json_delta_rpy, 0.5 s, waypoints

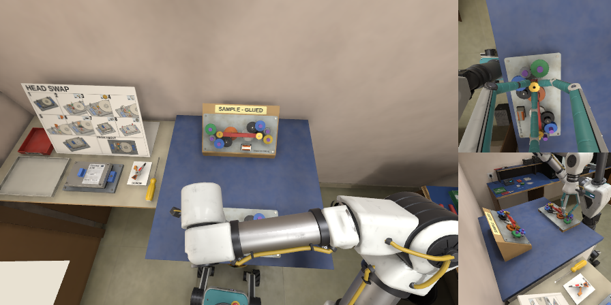R 379 69 73, -1 0 -100, 86 -51 -1, 19, tips 0 -17 199, 13 8 199, -14 8 199. Base. Camera 299 4 740, 47 6 -88, 13 -99 0

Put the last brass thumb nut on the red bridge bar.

{"arm": {"position": {"x": -0.4, "y": 0.6, "z": 0.4}, "rotation": {"roll": -0.4, "pitch": -0.1, "yaw": -19.8}, "grip": 0.03, "thumb": {"thumb_x": 0.0, "thumb_y": 3.2, "thumb_z": -1.0}, "index": {"index_x": -4.0, "index_y": -2.8, "index_z": -2.0}, "middle": {"middle_x": 4.0, "middle_y": -2.9, "middle_z": -2.0}}}
